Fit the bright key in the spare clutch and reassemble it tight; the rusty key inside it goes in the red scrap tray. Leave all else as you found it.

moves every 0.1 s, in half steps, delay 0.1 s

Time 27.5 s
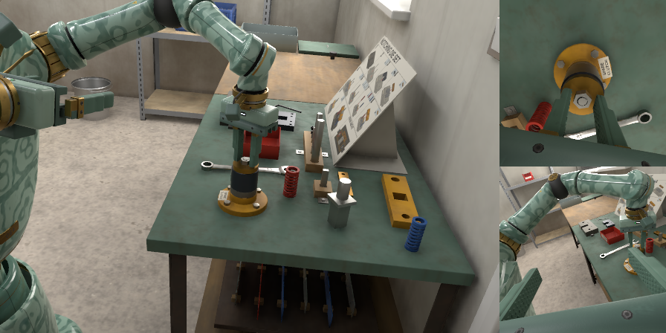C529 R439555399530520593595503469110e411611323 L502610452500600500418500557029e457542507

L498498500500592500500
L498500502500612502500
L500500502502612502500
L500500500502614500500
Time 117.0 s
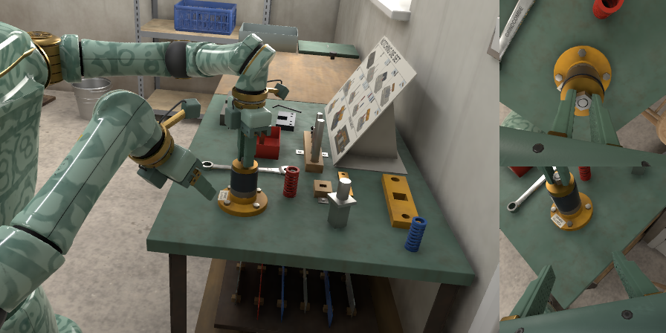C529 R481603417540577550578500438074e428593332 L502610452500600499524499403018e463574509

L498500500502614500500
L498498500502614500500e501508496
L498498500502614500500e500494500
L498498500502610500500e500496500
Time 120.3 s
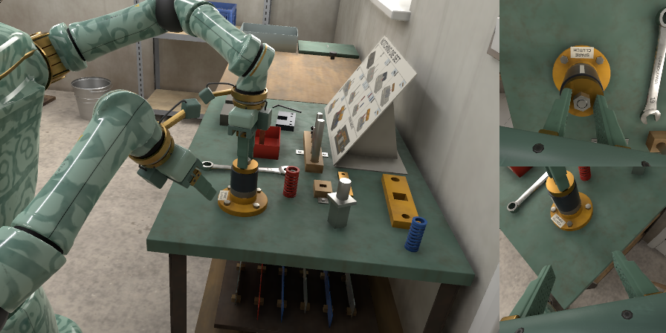C529 R481603417540577550578500437074e428593332 L502610452500600500518500598029e458544508

L498498500498388498500e502502500
L498500500498390500500e501506504
L498500502498408500500e504506503
L500498500500430500500
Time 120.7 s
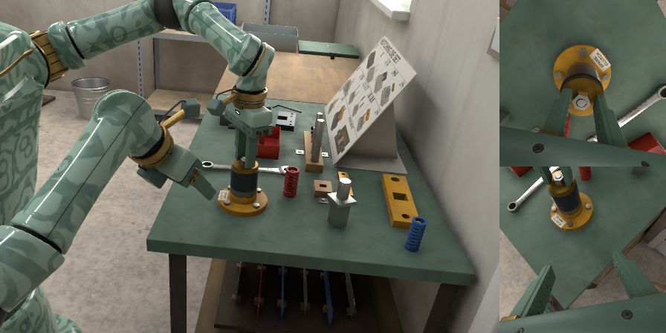C529 R481603417540577550578500438074e428593332 L502610452500600500440500580029e457543508

L498498500500462500500
L498498500500486498500
hold
L500498502500500500471
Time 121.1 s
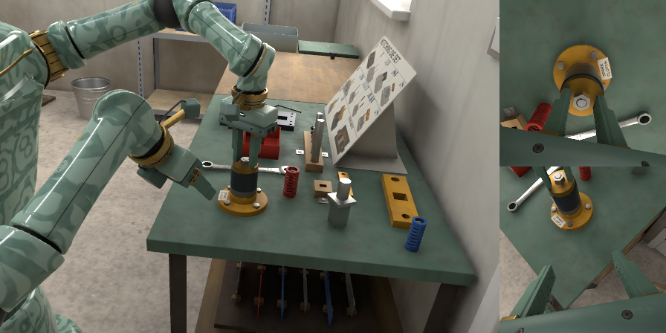C529 R481603417540577550578500438074e428593332 L502610452500600500417500556029e457542507

hold
L498500500
hold
hold
hold
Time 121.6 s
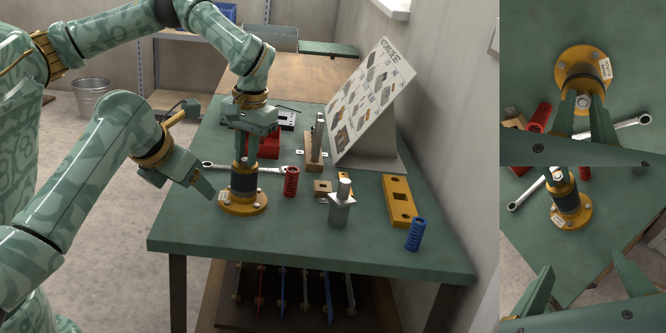C529 R481603417540577550578500437074e428593332 L502610452500600500417500556018e457542507

L496500501500548500500
L496500501502594502500
L496500501502614502500
L496500501502614502500
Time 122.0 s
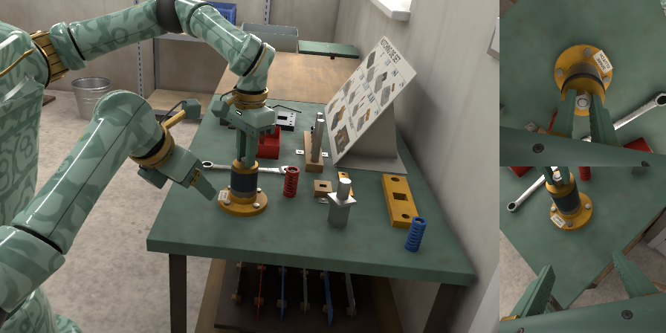C529 R481603417540577550578500438074e428593332 L502610452500600500448500586018e458545509

L495500503502616502500
L495500503502616502500
L495500503502616502500
L495500503504616503500
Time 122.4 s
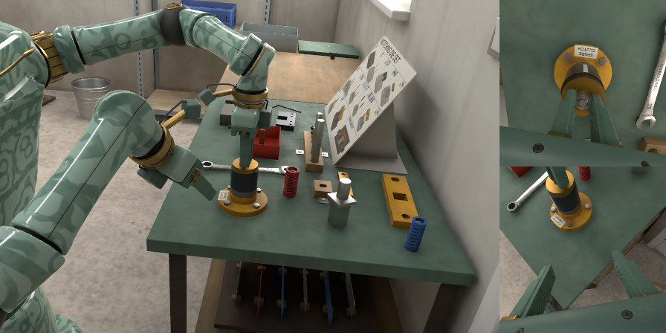C529 R481603417540577550578500437074e428593332 L502610452500600499528501596018e460553511

L495500503504616501500
L495500503502614500500
L495500503502614500500
L495500503504616501500
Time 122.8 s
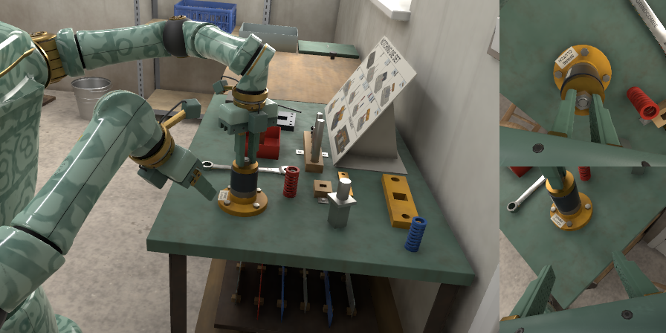C529 R481603417540577550578500437074e428593332 L502610452500600499590500544018e461560512

L495500503504616501500
L497500504502616502500
L497500504502616502500
L497500504502616500500
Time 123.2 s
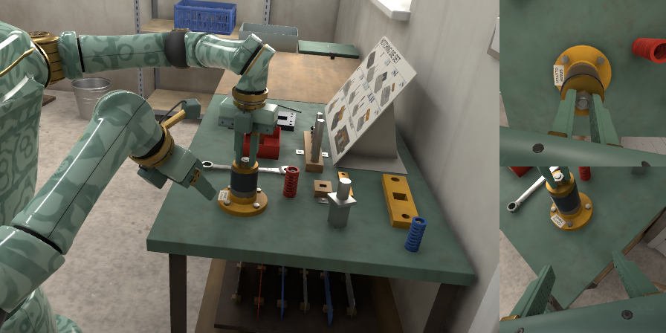C529 R481603417540577550578500438074e428593332 L502610452500600499593500462018e462566511

L497500504502616500500
L497500504502616500500
L497500504502614500500
L497500504504614501500
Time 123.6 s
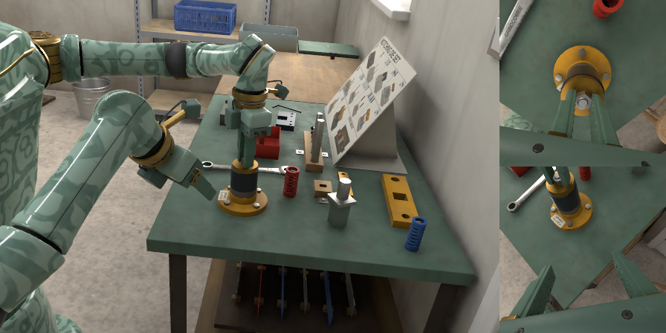C529 R481603417540577550578500438074e428593332 L502610452500600499534499406018e462573510

L497500504504616501500
L497500504502614500500e501510496
L497500504502610500500e499498504
L497500504502602500500e502494500
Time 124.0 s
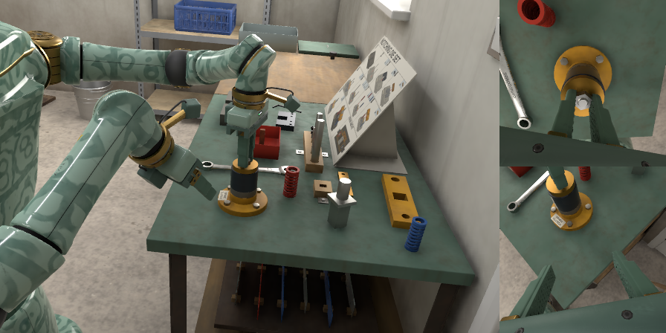C529 R481603417540577550578500438074e428593332 L502610452500600499454500411018e463578508

L497500504502582500500
L497500504502558500500e500500498
L498500502502532500500
hold
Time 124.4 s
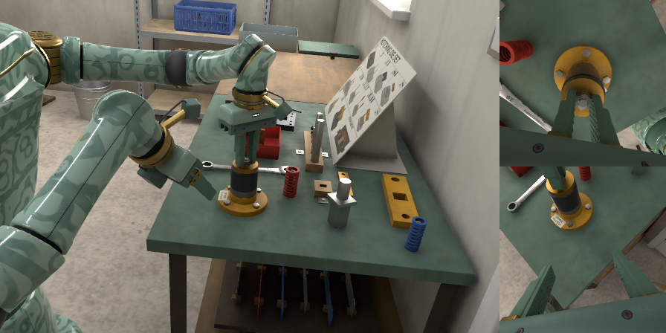C529 R481603417540577550578500438074e428593332 L502610452500600499416500446018e463578508

hold
hold
L497500504502502500516
hold
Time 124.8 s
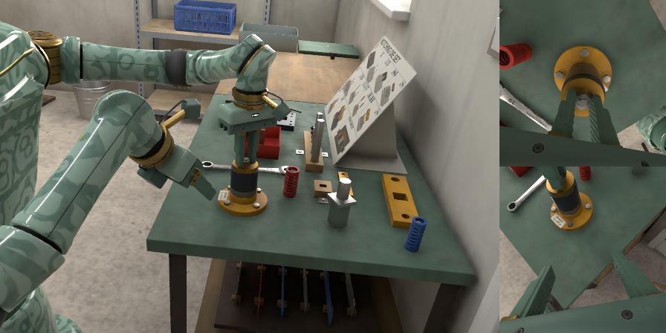C529 R481603417540577550578500438074e428593332 L502610452500600499415500448019e463578508

hold
L498500500
L498494502500498500500
L501464506496490497500
L505432517489478492500
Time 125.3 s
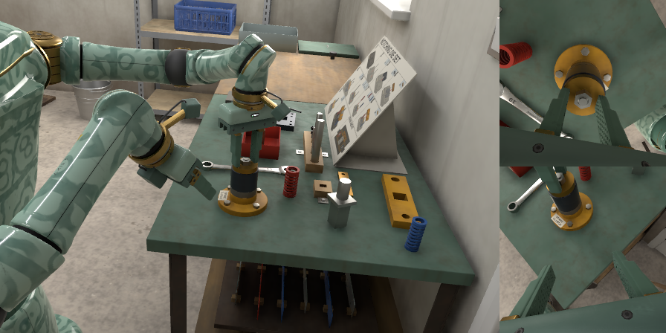C529 R481603417540577550578500438074e428593332 L502610452500600500415500448034e463577509

L514436549482458485503
L524458581478442478500
L531484603477436471500
L532500607479436470500
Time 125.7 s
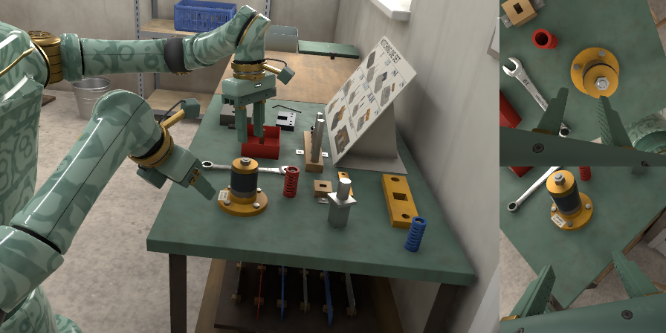C529 R481603417540577550578500438074e428593332 L506598465515598488437501422037e457575526

L531524603484436467500
L529548590488436465500
L522574569492438466503
L514586545497446469500
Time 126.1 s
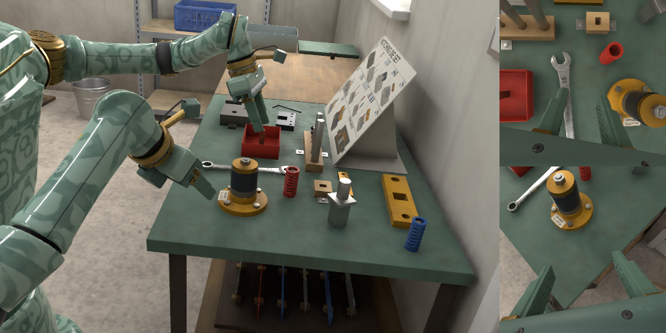C529 R481603417540577550578500438074e428593332 L512603483540591490475500403037e447582539

L506582521500468480500
L501566506
L500538502
hold
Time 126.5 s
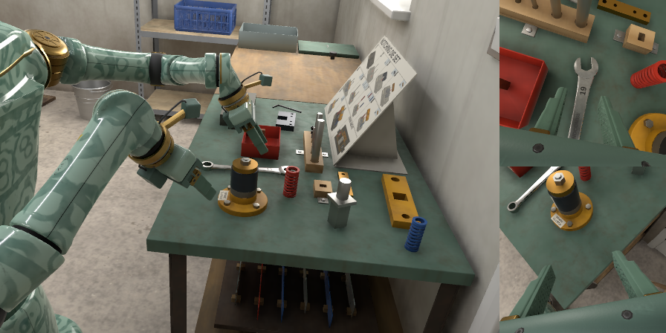C529 R481603417540577550578500438074e428593332 L514621489555584500500500400040e441591544

hold
hold
L497514495500500500497
L497530493500500500496
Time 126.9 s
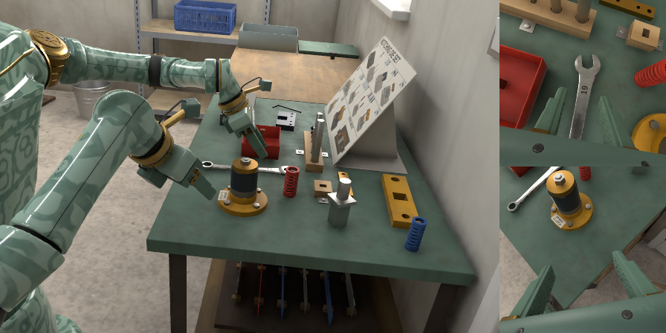C529 R481603417540577550578500438074e428593332 L514621489555584500500500400038e440591544

L497540493
L496538497
L496530499
L498522500
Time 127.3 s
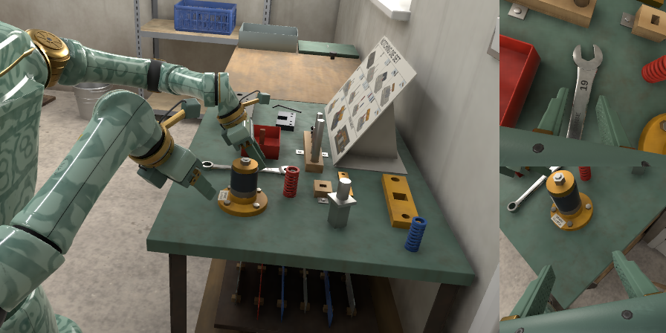C529 R481603417540577550578500438074e428593332 L514630488554584500500500400036e440594544

L500512500
hold
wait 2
L498498500500500500464
hold
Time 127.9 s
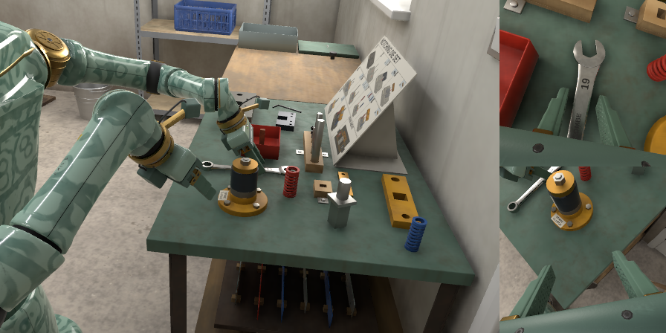C529 R481603417540577550578500438074e428593332 L514632488555584500500500400036e439596544

hold
hold
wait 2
L500490500
L500478500
